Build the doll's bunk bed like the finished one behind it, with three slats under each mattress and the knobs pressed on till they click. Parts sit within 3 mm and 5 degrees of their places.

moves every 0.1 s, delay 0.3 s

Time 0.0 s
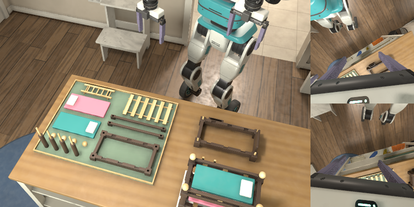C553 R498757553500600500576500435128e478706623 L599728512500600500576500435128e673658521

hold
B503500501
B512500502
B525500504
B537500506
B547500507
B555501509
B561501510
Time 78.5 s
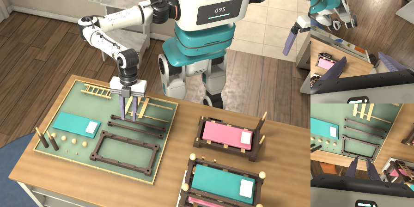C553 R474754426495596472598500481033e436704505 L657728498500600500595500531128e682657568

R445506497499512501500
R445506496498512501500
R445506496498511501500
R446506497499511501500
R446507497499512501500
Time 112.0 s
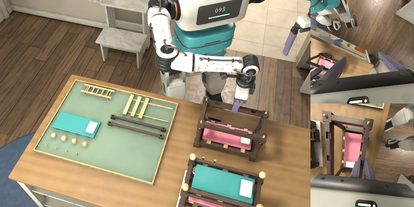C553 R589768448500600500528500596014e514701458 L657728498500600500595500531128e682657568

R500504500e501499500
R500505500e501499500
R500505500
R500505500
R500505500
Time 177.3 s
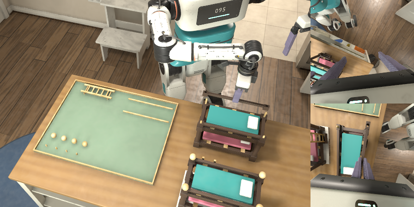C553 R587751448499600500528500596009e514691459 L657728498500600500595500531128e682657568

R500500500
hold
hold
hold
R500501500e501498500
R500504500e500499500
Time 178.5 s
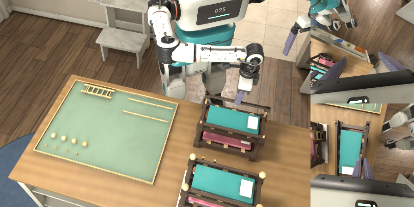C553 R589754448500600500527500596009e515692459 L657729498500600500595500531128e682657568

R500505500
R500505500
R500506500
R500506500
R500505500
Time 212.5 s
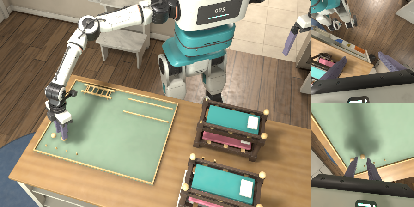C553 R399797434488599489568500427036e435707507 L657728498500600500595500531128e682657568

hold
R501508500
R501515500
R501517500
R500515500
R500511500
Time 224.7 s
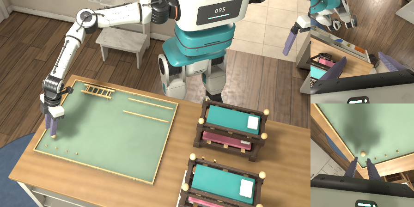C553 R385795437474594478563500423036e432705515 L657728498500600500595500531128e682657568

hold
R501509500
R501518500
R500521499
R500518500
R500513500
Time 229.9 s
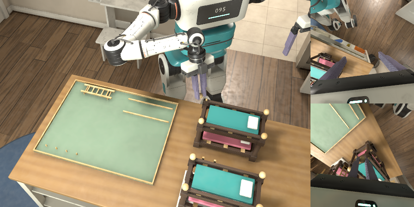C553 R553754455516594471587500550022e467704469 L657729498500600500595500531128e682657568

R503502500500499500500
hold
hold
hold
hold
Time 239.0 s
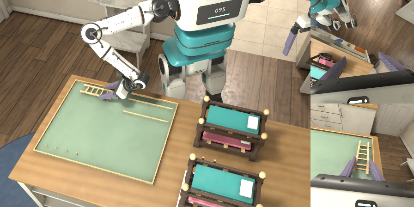C553 R437802498424561523529500596051e436712505 L657728498500600500595500531128e682657568

R525488473500510500500
R523488477499509499500e514499476
R527486476499509499500e517490471
R531482473499511499500e520486469
R535479472498513498500e522484470
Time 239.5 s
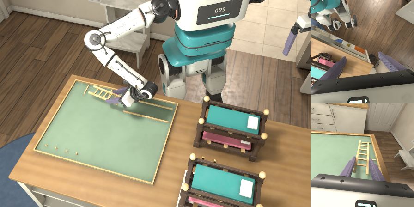C553 R451793484430562536546500589051e441716496 L657728498500600500595500531128e682657568

R538477472497514497500e522482473
R542477474496514496500e522482476
R544477476495514495500e523480479 Le500500499
R546476479494514494500e522475482
R547476482493515494500e518477487
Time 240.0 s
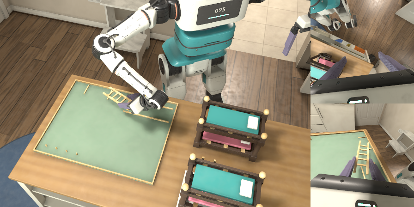C553 R469782470443566548565501576051e452709480 L657729498500600500595500531128e682657568

R548477486491515493500e514483491
R548478490490514493500e509487495
R547479494489514493500e505489498
R547481497488513493500e504489499
R545483500488512494500
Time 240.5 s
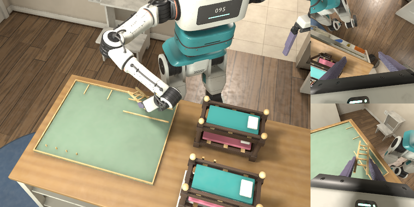C553 R495770460465578551583501556051e463698472 L657729498500600500595500531128e682657568

R543485502487512494500
R541487504486512495500
R540487505485511495500
R539489506485510496500e505486500
R538490508485510496500e509487498
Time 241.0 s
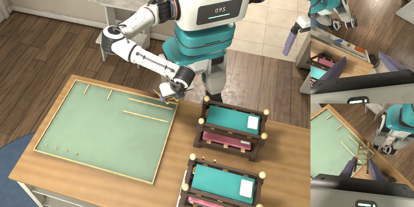C553 R519760459485592536594502534051e465692472 L657728498500600500595500531128e682657568

R536491508485510497500e511490496
R535492508484510497500
R533494508484509498500
R532495508483508498500
R530497507483508499500
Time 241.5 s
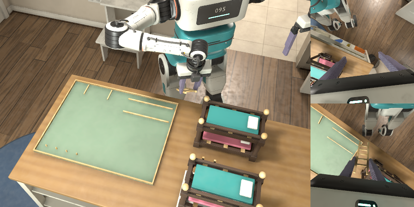C553 R540754463495599510599503515051e469685471 L657729498500600500595500531128e682657568

R529498506483508500500
R527499505483508500500
R525501504483508501500e547479497
R523503502483507501500e553481501
R523504501483507502500
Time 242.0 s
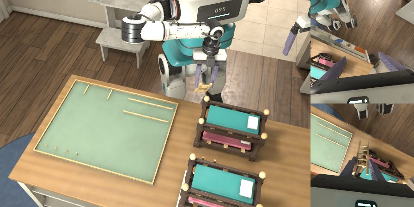C553 R557752467496597478600504499051e485676467 L657728498500600500595500531128e682657568

R521507499483507502500
R519510497483507503500
R517515495483506503500
R516519493483506504500
R514523492484505504500
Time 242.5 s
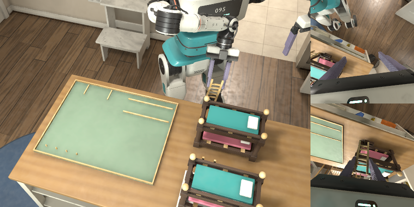C553 R569755468487585449599505484051e515667468 L657728498500600500595500531128e682657568

R511525492487504503500
R507522494491503502500
R503516496495502501500
R501509498
R501504499499500500500
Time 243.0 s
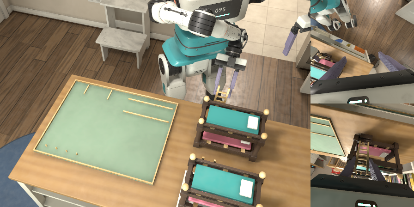C553 R577767464476566429596506472051e545675474 L657728498500600500595500531128e682657568

hold
hold
hold
hold
hold
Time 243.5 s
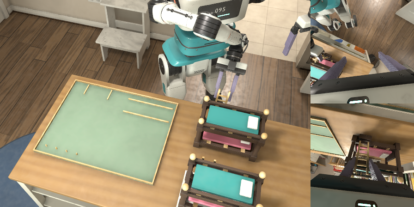C553 R577770463474563427596505471051e550679476 L657728498500600500595500531128e682657568

R500501500
R500503499
R500505499
R499505499501500501500e502501501
R500505500e502500501
R501504500
R503503499
R503501499500500499500
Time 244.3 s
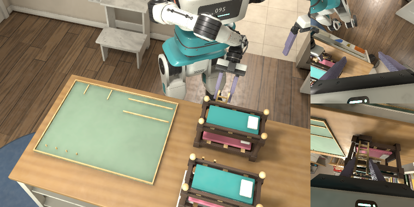C553 R577772463474563427595506471051e551680476 L657728498500600500595500531128e682657568

R501500500499499498500
R498500501499499497500
R498501501499499496500
R498501501
R500501502500500498500
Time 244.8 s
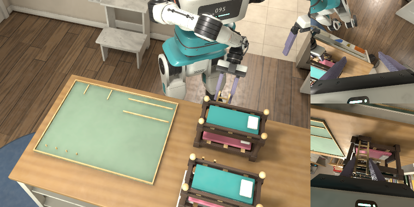C553 R578773463475564427596505471051e551681476 L657728498500600500595500531128e682657568

R500500504
hold
R500501502
R500501500502499499500
R499501498504499499500
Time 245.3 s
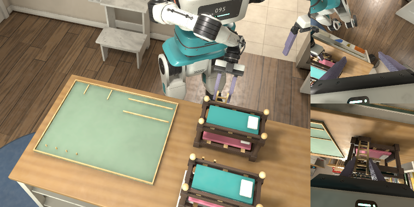C553 R577773464477564426596501472051e551680475 L657728498500600500595500531128e682657568

R499501497504500499500
R499501497504500499500
R499501496504500499500
R498501496504500499500
R498501496504500499500
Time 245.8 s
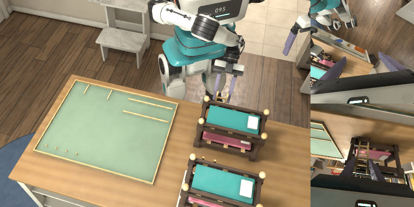C553 R576774463479566428596501472051e548680474 L657728498500600500595500531128e682657568

R498500496504500499500
R499501495504500498500
R499502495504500499500
R498502495504500499500
R498502496504500499500
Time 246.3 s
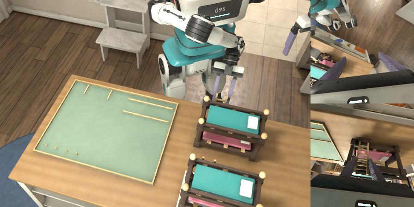C553 R576774461480572434596501472051e542679471 L657728498500600500595500531128e682657568

R499502496503500499500
R499503495503500499500
R499503495503500499500
R499504497
R499505499
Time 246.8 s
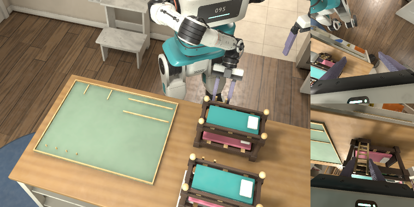C553 R575775459482578440596501473051e536678468 L657728498500600500595500531128e682657568

R500506500
R500506500
hold
hold
R500501500500500500510
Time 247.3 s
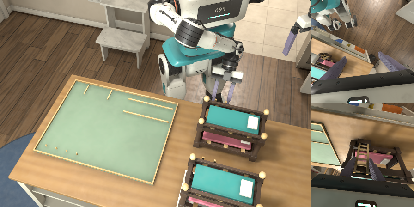C553 R575778457483579442596501473051e534680467 L657728498500600500595500531128e682657568

hold
hold
hold
hold
hold
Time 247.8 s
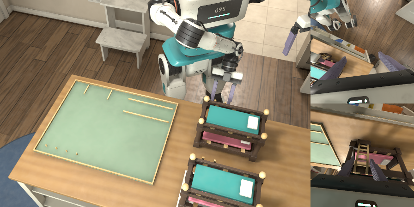C553 R575779457483579442596501472061e534680467 L657728498500600500595500531128e682657568

hold
hold
R504496512e507496504
R508492525e516494509
R510490533
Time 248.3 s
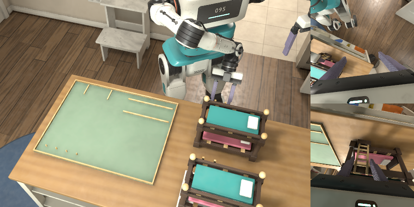C553 R575779457483579442596501472061e534680467 L657728498500600500595500531128e682657568

R511491535
R511494533
R510496529
R509498523
R508499519
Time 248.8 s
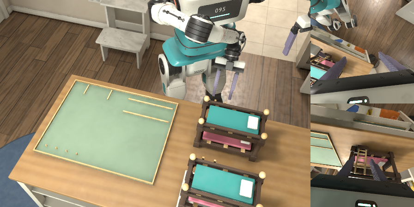C553 R579775472483579441596501473061e542679471 L657728498500600500595500531128e682657568

R506500512
R503500507
R501500503
hold
hold
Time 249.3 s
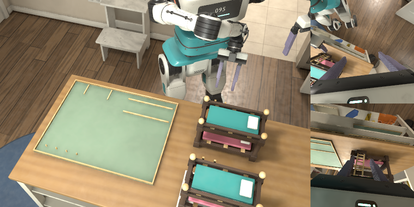C553 R583774482483579441596501472061e551680476 L657728498500600500595500531128e682657568

hold
hold
hold
hold
hold
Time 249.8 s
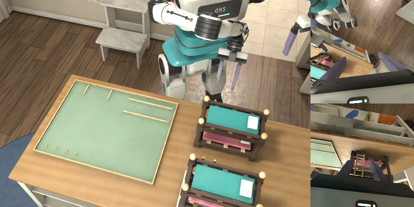C553 R583774483483579442596501472061e551681476 L657728498500600500595500531128e682657568

hold
hold
hold
hold
hold
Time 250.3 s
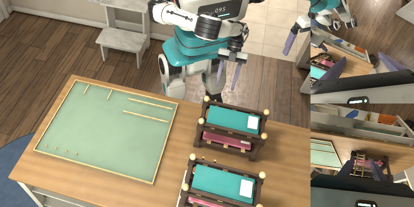C553 R583774483483579442596501472061e551681476 L657728498500600500595500531128e682657568

done
